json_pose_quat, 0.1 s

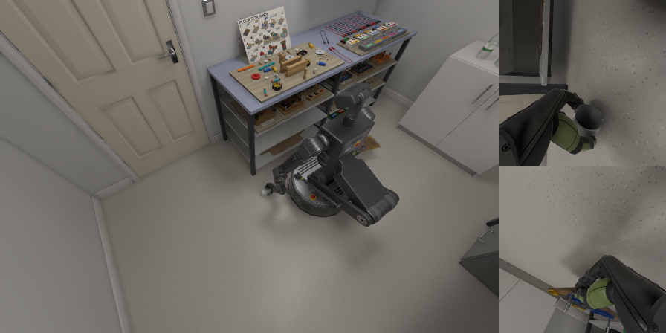R 44 -520 170, -18 -98 7, -1 -7 -100, 0, tips 15 36 125, 21 50 125, 4 51 126, -12 51 123, -27 49 109. L 247 376 38, 21 55 -81, -89 45 8, 54, tips 16 -13 125, 24 -82 126, 6 -80 126, -10 -40 59, -21 -40 53. Base. Camera -412 917 1696, 49 -28 -83, -55 -84 -4
{"right": {"position": [0.044, -0.520, 0.170], "rotation": [0.067, -0.061, -0.680, 0.728], "gripper": 0.000, "thumb": [0.015, 0.036, 0.125], "index": [0.021, 0.050, 0.125], "middle": [0.004, 0.051, 0.126], "ring": [-0.012, 0.051, 0.123], "little": [-0.027, 0.049, 0.109]}, "left": {"position": [0.247, 0.376, 0.038], "rotation": [0.241, -0.486, 0.818, 0.192], "gripper": 0.054, "thumb": [0.016, -0.013, 0.125], "index": [0.024, -0.082, 0.126], "middle": [0.006, -0.080, 0.126], "ring": [-0.010, -0.040, 0.059], "little": [-0.021, -0.040, 0.053]}, "base": [0.000, 0.000, 0.000]}

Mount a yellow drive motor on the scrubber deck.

{"right": {"position": [0.044, -0.520, 0.171], "rotation": [0.066, -0.061, -0.678, 0.729], "thumb": [0.024, 0.088, 0.089], "index": [0.017, 0.012, 0.100], "middle": [0.005, 0.042, 0.121], "ring": [-0.011, 0.044, 0.120]}, "left": {"position": [0.248, 0.376, 0.056], "gripper": 0.039, "thumb": [0.016, -0.029, 0.123], "index": [0.024, -0.079, 0.125], "middle": [0.006, -0.068, 0.123], "ring": [-0.010, -0.040, 0.058], "little": [-0.021, -0.041, 0.052]}}
